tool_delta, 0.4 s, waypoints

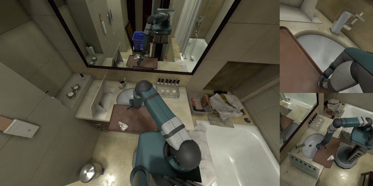R -103 957 493, -16 99 -5, -28 0 96, 0, tips 15 37 125, 18 48 125, 7 44 68. Base. Head 8 55. Camera 1756, 0 82 57, 100 0 0

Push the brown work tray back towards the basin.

R499527499499501504501t501511497i501495498m500500500 B500500500 E500500
